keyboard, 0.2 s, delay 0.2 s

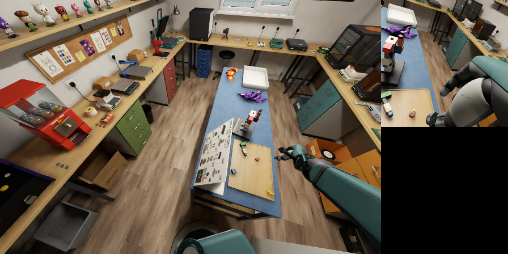R 419 544 264, -14 94 31, 81 -7 58, 20, tips 16 22 124, 15 72 125, 6 43 74. Base. Head 77 52. Camera 1688, 0 79 62, 100 0 0

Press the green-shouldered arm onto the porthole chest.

> d13 f31 s16 k4 q4 l4 x1
